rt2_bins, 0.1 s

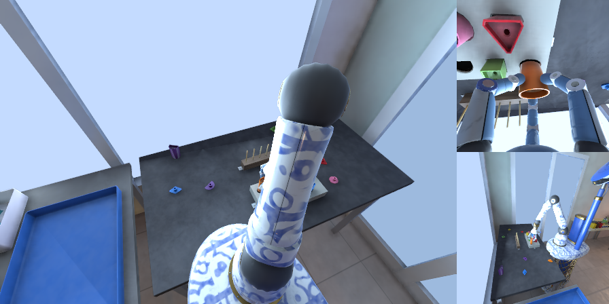R 326 -219 116, 25 9 -96, 54 82 22, 31, tips 0 -24 145, 20 11 145, -21 12 145. Base. Camera 10 116 802, 59 -30 -75, -45 -89 0

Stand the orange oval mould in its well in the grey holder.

0 128 128 119 128 128 128 226 128 128 128 128 128 128 128 128 128 128 128 128
